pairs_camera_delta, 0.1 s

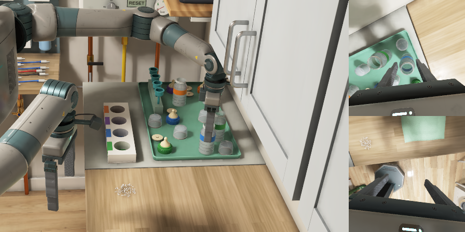R -279 178 1374, -8 86 51, -12 50 -86, 128. L 114 55 1851, -8 86 51, -12 50 -86, 65. Base. Camera 1052, 8 -86 -51

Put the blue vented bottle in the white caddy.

R: position x=+0 y=+0 z=+0 rotation rx=+0.0 ry=+0.0 rz=+0.1 | L: position x=-1 y=+10 z=+5 rotation rx=-0.1 ry=+0.2 rz=-0.2 | base forward=+0 left=+0 turn_left=+0.0
